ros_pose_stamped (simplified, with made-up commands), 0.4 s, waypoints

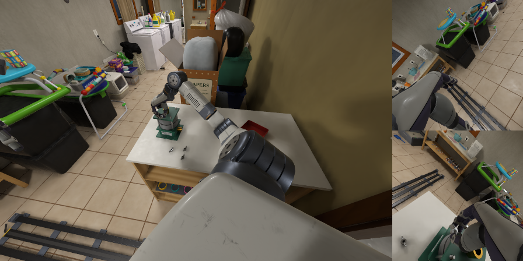R 541 -443 210, 1 -1 -100, 86 50 0, 7, tips 15 35 124, 23 58 126, 6 55 125, -10 43 56, -22 42 51. L 625 -5 405, 0 0 -100, -100 0 0, 96, tips 15 12 123, 21 -106 124, 4 -106 125, -13 -107 122, -28 -104 102. Base. Head -58 46. Camera 92 -69 661, 37 -60 -72, -85 -52 0
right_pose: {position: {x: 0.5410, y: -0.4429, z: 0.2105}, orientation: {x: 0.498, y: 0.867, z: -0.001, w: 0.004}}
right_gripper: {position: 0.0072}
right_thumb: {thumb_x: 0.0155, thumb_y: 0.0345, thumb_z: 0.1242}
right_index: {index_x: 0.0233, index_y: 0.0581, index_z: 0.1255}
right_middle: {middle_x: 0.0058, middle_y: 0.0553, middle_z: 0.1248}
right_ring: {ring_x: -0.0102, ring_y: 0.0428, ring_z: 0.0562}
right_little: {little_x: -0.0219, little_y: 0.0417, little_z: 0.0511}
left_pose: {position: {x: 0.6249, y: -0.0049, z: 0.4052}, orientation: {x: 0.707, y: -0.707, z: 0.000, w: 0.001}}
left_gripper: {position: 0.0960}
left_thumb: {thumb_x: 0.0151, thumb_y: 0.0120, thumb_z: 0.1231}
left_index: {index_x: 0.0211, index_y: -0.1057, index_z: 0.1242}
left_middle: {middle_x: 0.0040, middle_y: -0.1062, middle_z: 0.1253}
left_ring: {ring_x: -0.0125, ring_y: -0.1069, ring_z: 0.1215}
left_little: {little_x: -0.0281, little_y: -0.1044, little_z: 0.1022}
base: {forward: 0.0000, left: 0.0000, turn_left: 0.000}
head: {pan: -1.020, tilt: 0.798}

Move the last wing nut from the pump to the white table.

right_pose: {position: {x: 0.4714, y: -0.3668, z: 0.0991}, orientation: {x: 0.558, y: 0.830, z: 0.002, w: 0.000}}
right_gripper: {position: 0.0000}
right_thumb: {thumb_x: 0.0173, thumb_y: 0.0497, thumb_z: 0.1193}
right_index: {index_x: 0.0216, index_y: 0.0479, index_z: 0.1219}
right_middle: {middle_x: 0.0057, middle_y: 0.0503, middle_z: 0.1225}
right_ring: {ring_x: -0.0103, ring_y: 0.0430, ring_z: 0.0561}
right_little: {little_x: -0.0212, little_y: 0.0408, little_z: 0.0518}
left_pose: {position: {x: 0.6250, y: -0.0052, z: 0.4051}, orientation: {x: 0.707, y: -0.707, z: 0.000, w: 0.000}}
base: {forward: -0.0001, left: 0.0000, turn_left: 0.000}
